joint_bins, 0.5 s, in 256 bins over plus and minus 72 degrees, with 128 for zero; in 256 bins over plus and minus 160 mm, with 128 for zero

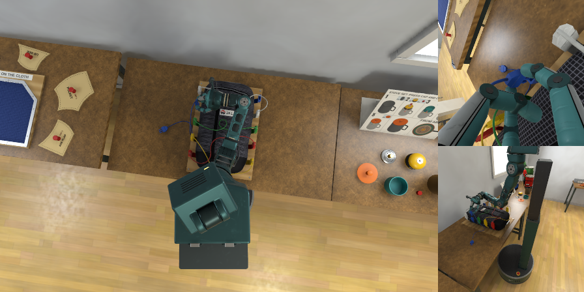R joints 19 16 84 92 -100 101, 485 92 209, 12 76 -64, -9 -64 -77, 36, tips 0 29 107, 21 12 156, -21 12 157. Torso joints 772. Base. Camera 104 -27 1524, 12 1 -99, 0 -100 -1

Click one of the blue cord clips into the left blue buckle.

127 131 118 127 125 121 36 128 128 128 128 128 128 128 128 128 128 128 128 128
